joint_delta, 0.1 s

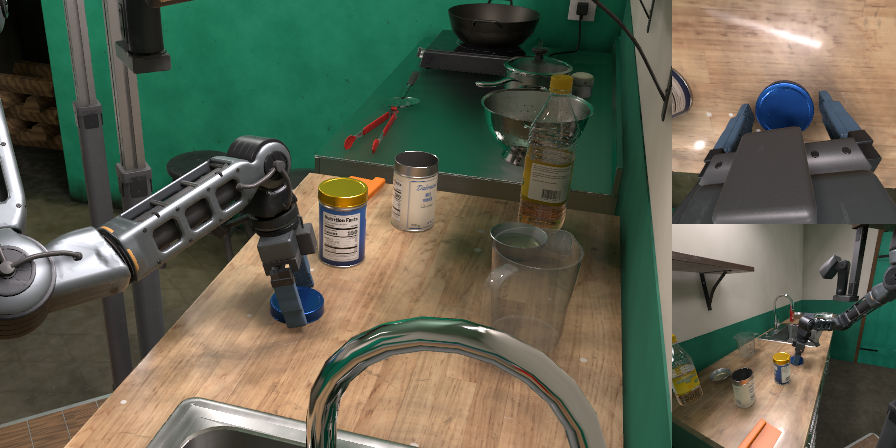R joints 10 49 -99 121 39 -94 50, 547 378 20, 12 21 -97, 85 -52 -1, 94. Torso joints 480. Camera 1445 -39 645, -79 42 -45, 46 89 2

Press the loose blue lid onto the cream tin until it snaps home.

R498507498501505503506460
